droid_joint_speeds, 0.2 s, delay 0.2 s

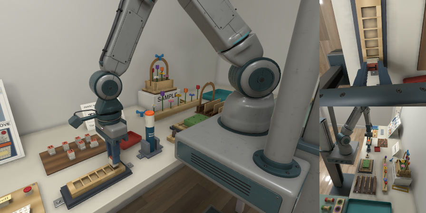R joints -44 36 18 121 -24 27 -9, 278 368 64, 0 0 -100, 100 1 0, 21. Torso joints 545. Base. Camera -141 550 385, 71 -62 -34, -66 -75 0

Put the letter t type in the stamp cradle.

[0.00, 0.00, -0.01, 0.01, 0.00, -0.01, 0.00, 0.85, 0.000, 0.000, 0.000, 0.00]
